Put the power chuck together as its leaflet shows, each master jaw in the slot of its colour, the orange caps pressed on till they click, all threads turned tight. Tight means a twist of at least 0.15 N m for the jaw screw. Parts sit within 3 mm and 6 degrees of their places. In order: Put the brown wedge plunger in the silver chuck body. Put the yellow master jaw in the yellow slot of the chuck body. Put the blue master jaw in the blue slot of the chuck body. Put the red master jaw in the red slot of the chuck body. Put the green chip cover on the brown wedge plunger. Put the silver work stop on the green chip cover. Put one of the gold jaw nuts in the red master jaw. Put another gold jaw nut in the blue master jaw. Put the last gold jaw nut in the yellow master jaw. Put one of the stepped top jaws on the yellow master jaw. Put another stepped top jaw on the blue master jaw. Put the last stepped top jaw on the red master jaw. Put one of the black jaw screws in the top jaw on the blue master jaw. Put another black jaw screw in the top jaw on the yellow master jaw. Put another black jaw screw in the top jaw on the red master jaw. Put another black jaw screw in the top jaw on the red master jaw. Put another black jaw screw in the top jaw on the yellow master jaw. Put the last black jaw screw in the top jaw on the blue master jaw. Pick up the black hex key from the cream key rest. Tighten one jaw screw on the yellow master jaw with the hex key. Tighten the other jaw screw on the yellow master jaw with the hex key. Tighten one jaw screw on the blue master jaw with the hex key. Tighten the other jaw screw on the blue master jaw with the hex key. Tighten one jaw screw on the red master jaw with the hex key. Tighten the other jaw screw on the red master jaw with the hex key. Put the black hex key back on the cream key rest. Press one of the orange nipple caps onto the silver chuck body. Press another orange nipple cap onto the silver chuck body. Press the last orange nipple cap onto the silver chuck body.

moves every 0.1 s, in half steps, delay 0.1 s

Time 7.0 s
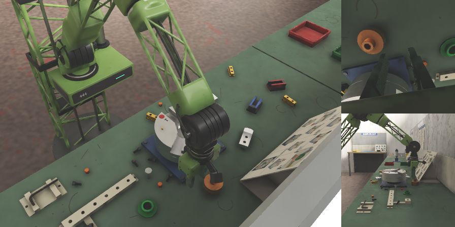C546 R523693368500600500426500432039e464568446

R559500523
R542500514
R519500507
R508502503
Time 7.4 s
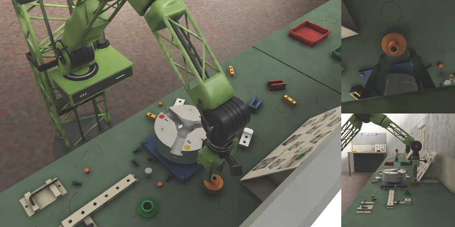C546 R535693373500600500426500432039e471570448

hold
hold
R502516500
R502530500
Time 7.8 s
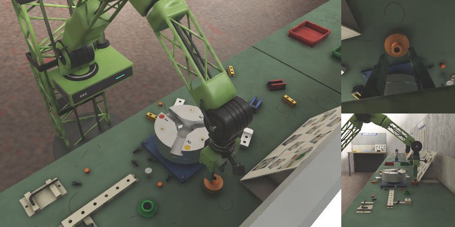C546 R536693373500600500426500432039e471570448

R504538501
R502532500
R502526500
R500522500
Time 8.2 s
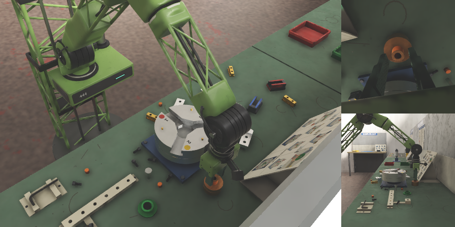C546 R537700373500600500426500432039e474573446

R500512500
R500504500
hold
R500500500500500500461
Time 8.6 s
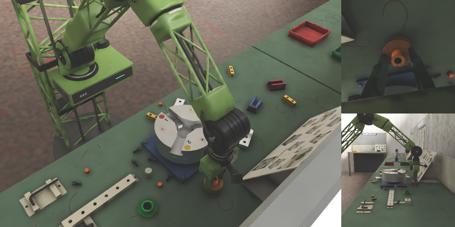C546 R537703373500600500426500432039e474574445

hold
hold
hold
hold
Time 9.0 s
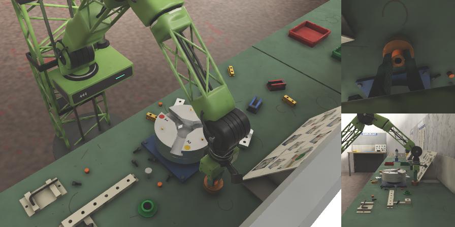C546 R537703373500600500426500432022e474574445

hold
R500492500
R500478500
R500464500
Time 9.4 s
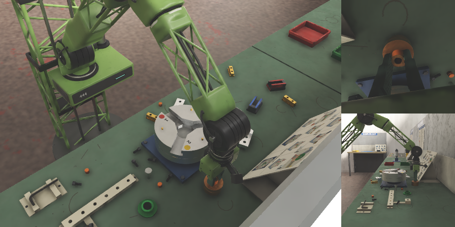C546 R537702373500600500426500432022e474574445

R500456500
R500462500
hold
hold
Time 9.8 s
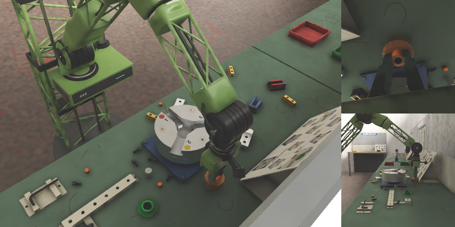C546 R537695373500600500426500432022e473571447

R500496500
hold
hold
R497476506
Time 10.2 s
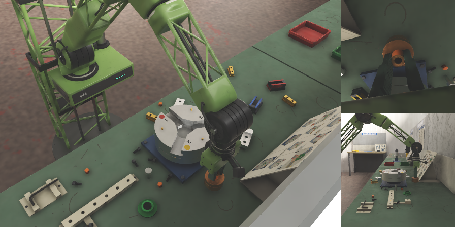C546 R537695373500600500426500432022e472571448

R492456513
R486426524
R483410532
R478396537
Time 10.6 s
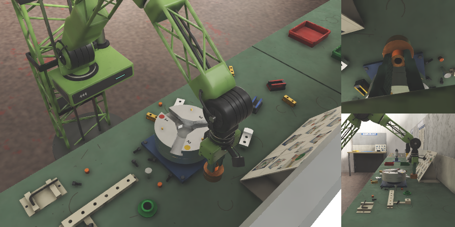C546 R535685377500600500426500432022e469567452

R476394543
R468404554
R461422571
R454460584
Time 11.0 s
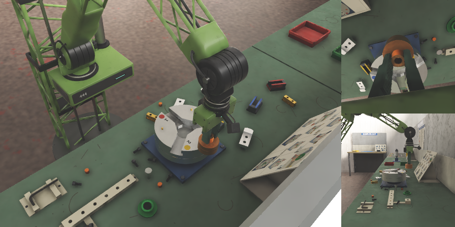C546 R529665387500600500427500432022e460555464

R448498592
R451526588
R456538579
R470534556
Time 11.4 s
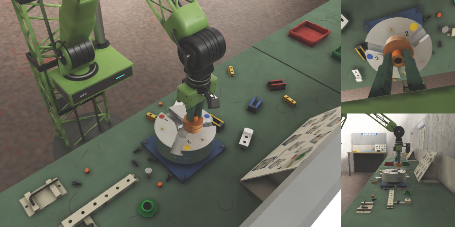C546 R519667406500600499427500432022e451545477

R479520535
R490506517
R497500508
hold
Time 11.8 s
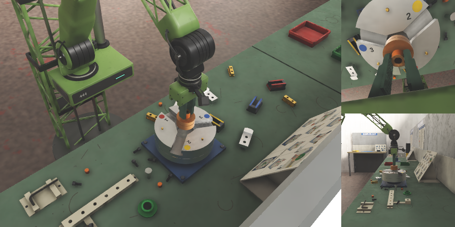C546 R515672413500600500426500432022e449543481

R500496500
hold
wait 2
R500498500
R500504500
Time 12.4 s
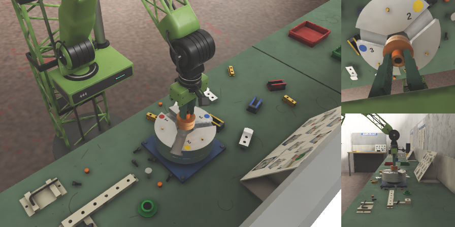C546 R515672413500600500426500432022e449543481

R500506500
R500506502
R500506502
R500506500
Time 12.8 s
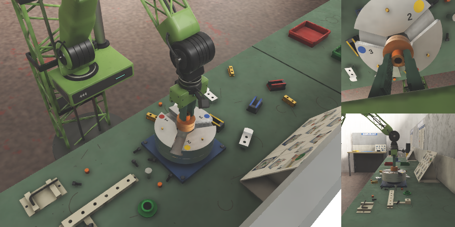C546 R515674413500600500426500432022e450543480

R500506500
R500506502
R500506502
R500504500
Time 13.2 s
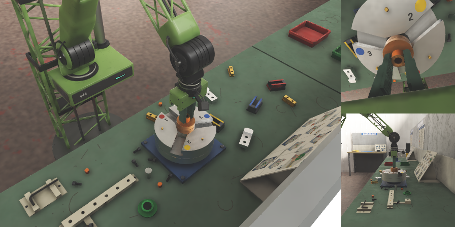C546 R515677413500600500426500432022e451544479

R500504500
R500506500
R500506500
R498506500
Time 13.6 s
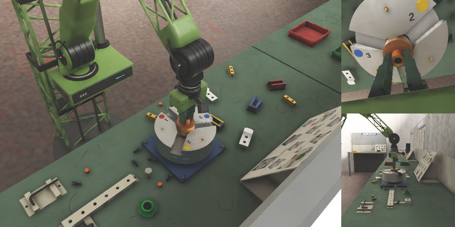C546 R515679413500600500426500432022e452545478

R498504500
R500506500
R500506500
R500506502
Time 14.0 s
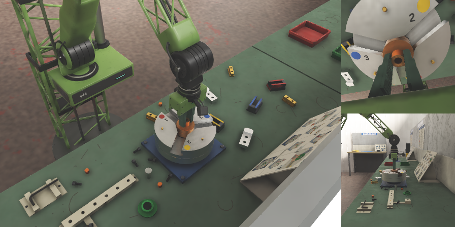C546 R515681413500600500426500432022e452545477

R500504502
R500504500
R500504500
R498506500
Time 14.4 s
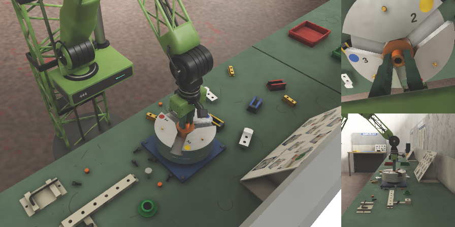C546 R515684413500600500426500432022e453546476

R500504500
R500500500
hold
hold
R500494500
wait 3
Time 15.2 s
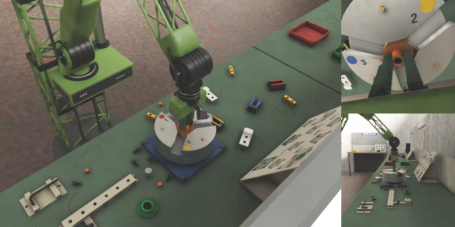C546 R515685413500600500426500432022e454547476

R500500500500500500510
R500500500500500500508
hold
hold
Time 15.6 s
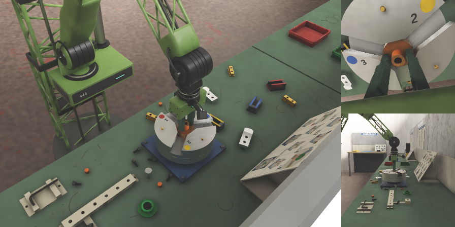C546 R515685413500600500426500432030e454547476

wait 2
R500480500
R503462505500504498508
R516450516500524498500
R532450529500546500522
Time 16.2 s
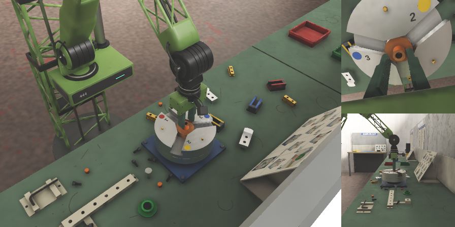C546 R516680413501600500424500435036e452545478

R543458538500562500500
R546468543500568500500
R548480543502570500519
R548494543500570500500
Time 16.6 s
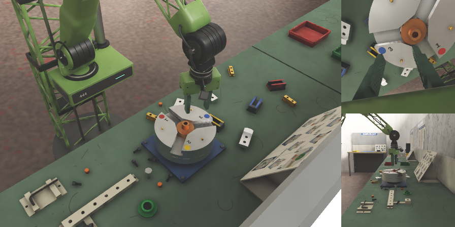C546 R525672422500600499403500475056e453543484

R546506543500570500522
R548532545500570500500
R550558544500570498500
R547582541500566498500
